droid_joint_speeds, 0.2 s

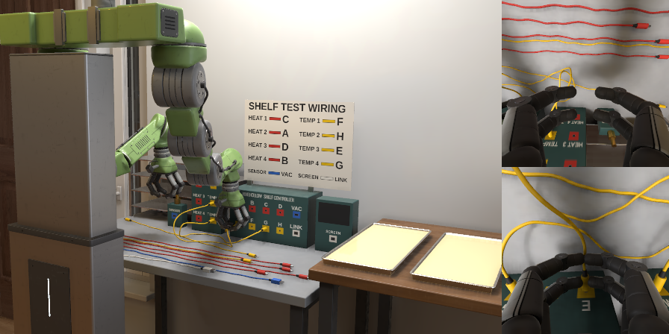R joints -18 33 8 53 144 106 76, 618 -37 839, 11 -1 -99, 4 100 0, 0, tips 19 -7 131, 18 6 131, -18 10 130, -18 -11 130. L joints -5 -14 58 74 121 146 36, 497 165 957, 12 0 -99, 0 100 0, 24, tips 18 20 130, 18 -20 131, -18 -20 131, -18 20 131. Torso joints 765. Base. Camera -1061 -1028 1351, 87 48 -14, 48 -88 1

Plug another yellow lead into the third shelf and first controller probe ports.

[0.02, 0.20, -0.10, -0.20, 0.07, -0.14, 0.05, 1.00, 0.000, 0.000, 0.000, 0.000, 0.000, 0.000, 0.000, 0.000, 0.000, 0.000, 0.000, 0.000, 0.00, 0.03, -0.02, -0.02, 0.01, -0.01, 0.01, 0.82, 0.000, 0.000, 0.000, 0.000, 0.000, 0.000, 0.000, 0.000, 0.000, 0.000, 0.000, 0.000, 0.000, -0.002, 0.000, 0.00]
